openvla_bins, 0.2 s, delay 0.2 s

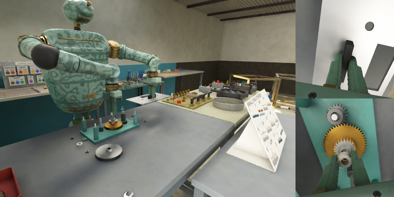R -185 72 867, -1 96 26, 72 19 -67, 22. L 27 -16 1036, -1 97 26, -72 -18 67, 11. Base. Camera 399, 1 -96 -26

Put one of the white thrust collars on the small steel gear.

128 132 129 128 128 128 32 128 128 128 128 128 128 1 128 128 128
